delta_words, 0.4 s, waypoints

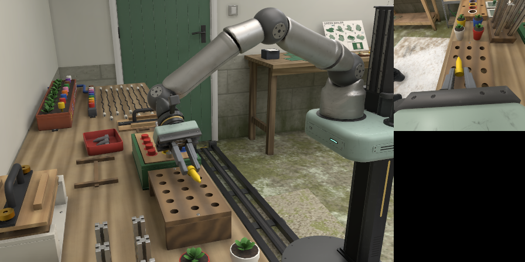R -27 380 821, 34 59 -73, -91 0 -42, 22. Camera 486, -1 33 94, 100 3 0

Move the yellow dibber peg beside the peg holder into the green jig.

R left 31 up 62 away 91 tipaway 25 cw 2 tipleft 8 close 4
